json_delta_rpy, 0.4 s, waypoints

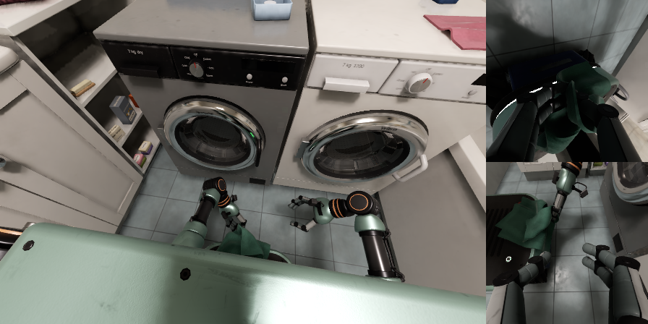R 343 -153 392, -1 68 -73, 100 1 -1, 47, tips 0 -32 145, 12 31 146, -12 31 147. L 291 48 252, -45 -50 -74, 0 -83 56, 0, tips 0 9 147, 12 -8 147, -12 -8 147. Base. Head 9 57. Camera 120 10 1071, 53 8 -84, 15 -99 0

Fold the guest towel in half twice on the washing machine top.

{"right": {"position": {"x": -0.1, "y": -0.7, "z": -0.6}, "thumb": {"thumb_x": 0.0, "thumb_y": -0.1, "thumb_z": -0.2}, "index": {"index_x": 0.0, "index_y": 0.4, "index_z": 0.0}, "middle": {"middle_x": 0.0, "middle_y": -0.2, "middle_z": 0.0}}, "left": {"position": {"x": 3.9, "y": 4.4, "z": 53.8}, "rotation": {"roll": -0.2, "pitch": 0.1, "yaw": -0.2}, "thumb": {"thumb_x": 0.0, "thumb_y": -31.3, "thumb_z": -19.7}, "index": {"index_x": 0.0, "index_y": 24.8, "index_z": -13.6}, "middle": {"middle_x": 0.0, "middle_y": 24.4, "middle_z": -13.5}}, "base": {"forward": -0.3, "left": 0.0, "turn_left": 0.0}, "head": {"pan": -0.1, "tilt": 0.0}}
